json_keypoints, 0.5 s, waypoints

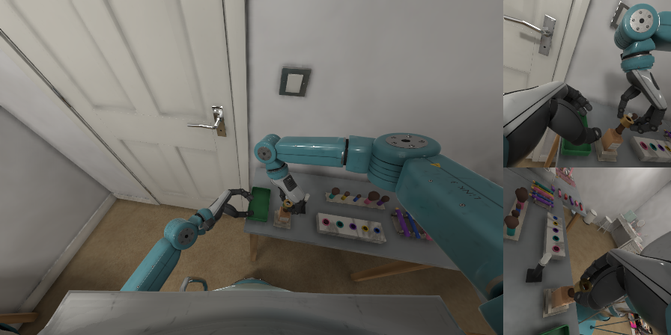R 387 -123 148, 1 0 -100, -76 -64 -1, 23, tips 15 27 124, 21 65 126, 4 65 125. L 372 10 161, 6 -90 -43, -100 -6 0, 38, tips 15 -21 124, 21 -73 125, 4 -74 125. Base. Camera 119 1 677, 63 1 -78, 1 -100 0
{"right": {"points": [385.9, -122.8, 268.4, 403.2, -108.9, 148.5, 370.4, -136.6, 148.3], "thumb": [15.5, 26.8, 124.2], "index": [20.8, 64.9, 125.8], "middle": [3.6, 64.6, 125.2]}, "left": {"points": [365.7, 118.1, 212.8, 343.6, 8.4, 160.6, 401.3, 12.0, 160.7], "thumb": [14.8, -20.6, 123.9], "index": [21.1, -73.3, 125.3], "middle": [4.2, -73.6, 125.3]}, "base": [0.0, 0.0, 0.000]}

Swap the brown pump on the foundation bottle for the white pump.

{"right": {"points": [422.0, -186.1, 279.5, 433.8, -178.5, 159.4, 409.1, -193.3, 159.5], "thumb": [16.6, 40.1, 121.0], "index": [21.1, 55.3, 122.5], "middle": [4.3, 60.2, 123.4]}, "left": {"points": [384.1, 30.1, 175.3, 356.5, -82.5, 133.1, 414.5, -82.0, 133.6], "thumb": [14.8, -20.3, 124.0], "index": [21.1, -73.5, 125.3], "middle": [4.2, -73.5, 125.4]}, "base": [0.5, 0.1, 0.000]}
